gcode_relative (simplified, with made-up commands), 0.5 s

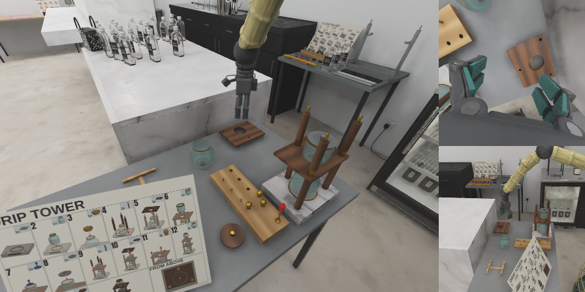R 769 -615 961, 0 -1 -100, 36 -93 1, 96. Camera 480 78 1382, 39 -67 -64, -87 -50 0

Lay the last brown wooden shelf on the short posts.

G91 G1 X27.2 Y-11.0 Z-37.0 A0.2 B-0.1 C-19.8 S95.9
